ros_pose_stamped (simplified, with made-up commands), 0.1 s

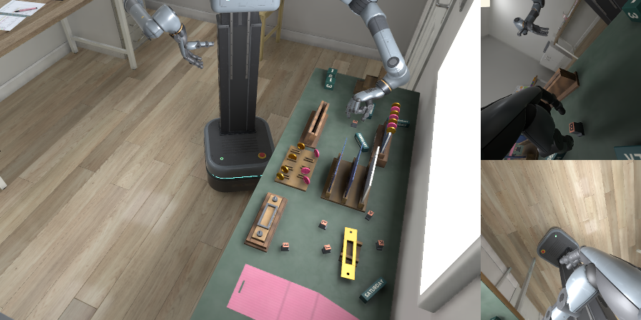R 250 -180 219, -10 91 -39, -20 -41 -89, 96, tips 17 -13 122, 29 106 123, 6 107 125, -18 107 121. L 502 414 53, 34 -18 -92, 13 98 -15, 25, tips 17 -18 123, 26 -75 125, 6 -44 75, -13 -40 67. Base. Camera 1547 -210 1009, -66 10 -74, 12 99 2
right_pose: {position: {x: 0.2501, y: -0.1798, z: 0.2186}, orientation: {x: -0.833, y: 0.056, z: 0.098, w: 0.542}}
right_gripper: {position: 0.0960}
right_thumb: {thumb_x: 0.0169, thumb_y: -0.0127, thumb_z: 0.1219}
right_index: {index_x: 0.0291, index_y: 0.1060, index_z: 0.1235}
right_middle: {middle_x: 0.0056, middle_y: 0.1070, middle_z: 0.1246}
right_ring: {ring_x: -0.0180, ring_y: 0.1068, ring_z: 0.1211}
left_pose: {position: {x: 0.5021, y: 0.4137, z: 0.0525}, orientation: {x: 0.051, y: 0.979, z: -0.084, w: 0.179}}
left_gripper: {position: 0.0250}
left_thumb: {thumb_x: 0.0170, thumb_y: -0.0177, thumb_z: 0.1233}
left_index: {index_x: 0.0261, index_y: -0.0748, index_z: 0.1245}
left_middle: {middle_x: 0.0056, middle_y: -0.0437, middle_z: 0.0748}
left_ring: {ring_x: -0.0131, ring_y: -0.0404, ring_z: 0.0672}
base: {forward: 0.0000, left: 0.0000, turn_left: 0.000}

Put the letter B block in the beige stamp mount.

right_pose: {position: {x: 0.2495, y: -0.1799, z: 0.2187}, orientation: {x: -0.833, y: 0.056, z: 0.097, w: 0.542}}
left_pose: {position: {x: 0.5012, y: 0.4141, z: 0.0504}, orientation: {x: 0.052, y: 0.979, z: -0.083, w: 0.180}}
left_gripper: {position: 0.0254}
left_thumb: {thumb_x: 0.0170, thumb_y: -0.0173, thumb_z: 0.1233}
left_index: {index_x: 0.0260, index_y: -0.0750, index_z: 0.1245}
left_middle: {middle_x: 0.0056, middle_y: -0.0437, middle_z: 0.0749}
left_ring: {ring_x: -0.0131, ring_y: -0.0411, ring_z: 0.0666}
